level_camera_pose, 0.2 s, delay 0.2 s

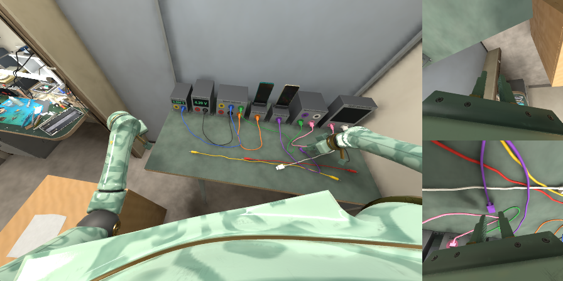R 483 608 359, -20 91 35, -86 0 -51, 26. L -343 528 366, -32 87 38, -75 1 -66, 26. Base. Head -11 57. Camera 654, 0 84 55, 100 0 0
R621652340480591535414500449026 L414632341468587538425501434026 B500500500 E500500

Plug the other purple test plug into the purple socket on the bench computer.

R621658340
